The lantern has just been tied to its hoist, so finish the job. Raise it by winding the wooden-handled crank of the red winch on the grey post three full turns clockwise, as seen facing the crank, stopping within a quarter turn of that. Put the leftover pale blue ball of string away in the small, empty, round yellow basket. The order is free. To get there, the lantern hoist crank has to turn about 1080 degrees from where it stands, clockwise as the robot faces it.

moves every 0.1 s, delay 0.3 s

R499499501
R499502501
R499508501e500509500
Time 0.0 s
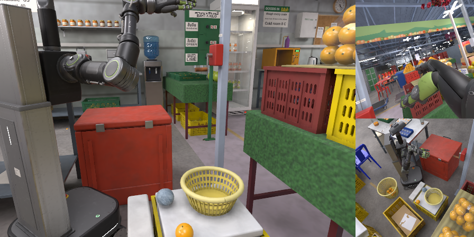C515 R506446490566528569574459446084t516498613i525600610m507602614r489602610l471598591e453510428

R499517501e500518500
R500524500e499525499
R500527501e497526497
R499523501e498522498
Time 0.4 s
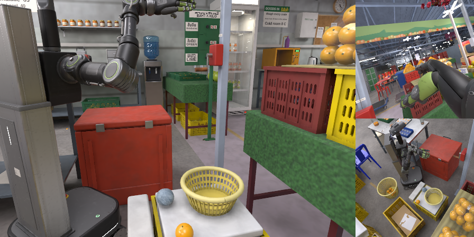C515 R506448490566528569574459446084t516498613i525600610m507602614r489602610l471598591e453512428

R498519501e500520500
R499520501e501522501
R500521501e500522500
R500517501e501519501
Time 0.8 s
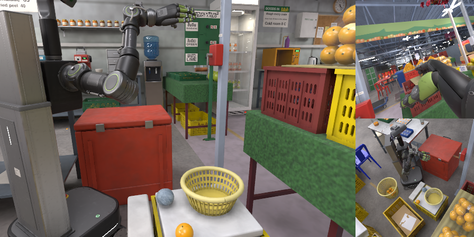C515 R506458490567528569573459446084t516498613i525600610m507602614r489602610l471598591e452521427

R499508501e502511502
hold
hold
R499500500
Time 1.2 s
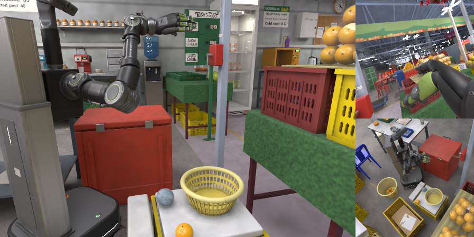C515 R507466490566528569574459446084t516498613i525600610m507602614r489602610l471598591e453529428

hold
hold
R501502507497498498500
R502505514494497495500
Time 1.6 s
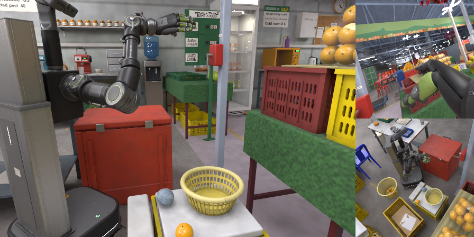C515 R506466490566528569574459446084t516498613i525600610m507602614r489602610l471598591e453530428

R504510521490495493500
R505512525488494491500
R506512527487493490500
R506512529486492489500
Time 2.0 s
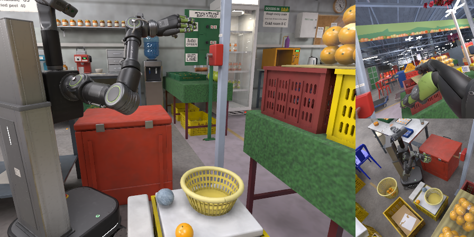C515 R507468493566529570573453450084t516498613i525600610m507602614r489602610l471598591e453531428

R506512529485492489500
R506512528485492489500
R506512528485492488500
R506512528486492489500
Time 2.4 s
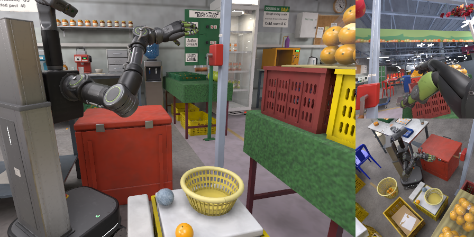C515 R510473504563533570570436468084t516498613i525600610m507602614r489602610l471598591e452532427

R506512528486492489500
R505512528486492489500
R506512527486492489500
R506511526486492489500
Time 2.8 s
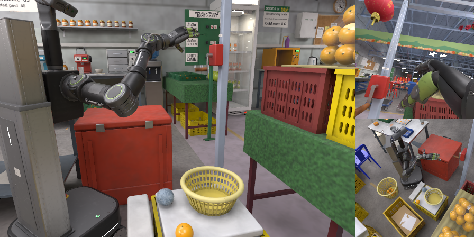C515 R512477513561538569562423487084t516498613i525600610m507602614r489602610l471598591e452532427

R506511527485492489500
R505512527485492489500
R505512528486492489500
R505512528486492489500
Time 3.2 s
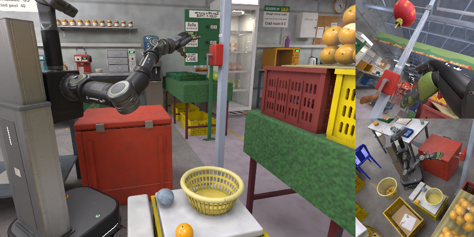C515 R516483525559543568548413513084t516498613i525600610m507602614r489602610l471598591e454530429

R506512528486492489500
R506512528485492489500
R506511528486492489500
R505511527487493489500
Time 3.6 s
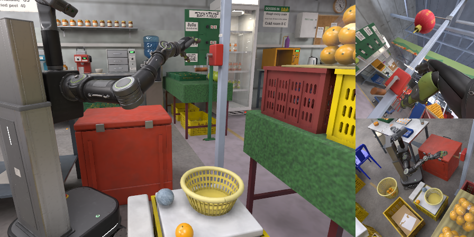C515 R518488536559548565532412536084t516498613i525600610m507602614r489602610l471598591e457526433

R504511525488494490500
R504509521490495492500
R503506516492496494500
R502505512494497495500
